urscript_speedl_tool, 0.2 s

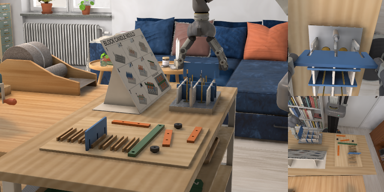R 229 340 1790, 2 100 0, 96 -2 -27, 140, tips 0 -82 177, 30 95 176, 0 81 179, -30 99 175. Camera 1264, 0 26 97, 100 1 0

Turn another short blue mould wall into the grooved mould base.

speedl(in_tool([-0.003, -0.003, 0.007, 0.03, 0.02, 0.05]), a=5)
rq_move(46)
set_thumb([0.000, 0.000, 0.000])
set_index([0.000, 0.000, 0.000])
set_middle([0.000, 0.000, 0.000])
set_ring([0.000, 0.000, 0.000])
